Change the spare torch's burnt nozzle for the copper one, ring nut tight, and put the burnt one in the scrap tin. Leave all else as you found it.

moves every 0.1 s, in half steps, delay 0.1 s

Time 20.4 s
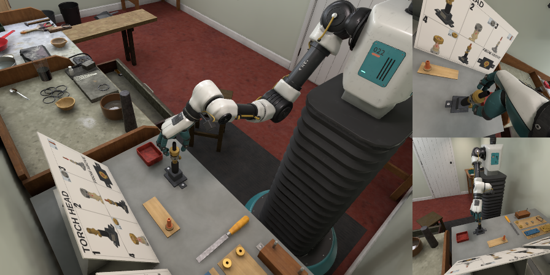C545 R484667400501600498401500485039t515520624i524574626m506573625r490540566l478539560e572650442

R501500496504610501500
R504502497504610501500
R502502498502610500500
R501500496502610498500
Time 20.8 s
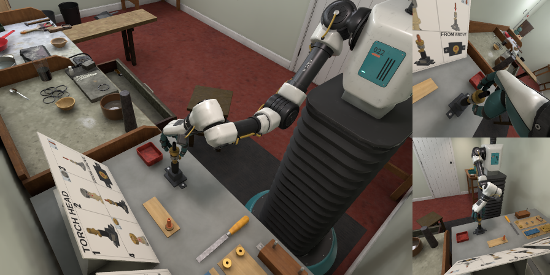C545 R484667400500600499419500559039t515520624i524574626m506573625r490540566l478539560e572643426

R502498498502600500500
R502498498502586500500
R502500500502576500500
R502498500500558500500
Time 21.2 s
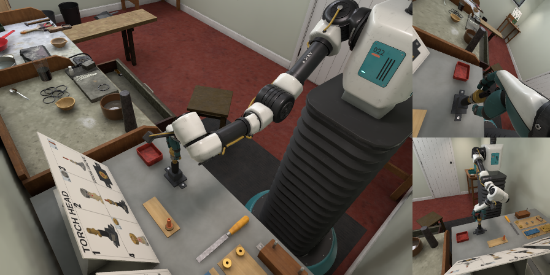C545 R483667399500600500474500597039t515520624i524574626m506573625r490540566l478539560e560627416

R502498502500532500500
hold
hold
hold
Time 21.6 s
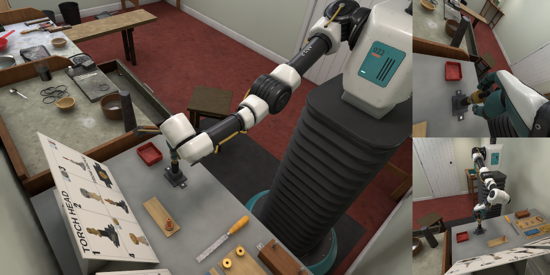C545 R483667400500600500495500600039t515520624i524574626m506573625r490540566l478539560e554616413

R502500500500498500500t500505500i499494500m500495500
hold
R502502500500498500500t500505500i500494500m500495500
Rt500505500i500499500m500499500
R502500500500498500500t500502499i500497499m500499499
